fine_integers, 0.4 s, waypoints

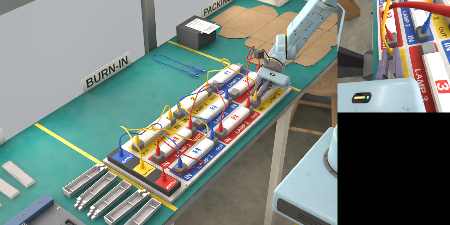R 440 -121 853, 0 89 -45, 100 -1 -1, 10. Base. Camera -181 1002 1750, 53 -59 -61, -77 -64 -4
44041,-12068,85333,-15554,-15272,-9461,1033,0,0,0

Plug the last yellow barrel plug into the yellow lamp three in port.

44041,-12044,84810,-15589,-15401,-9401,0,0,7,1
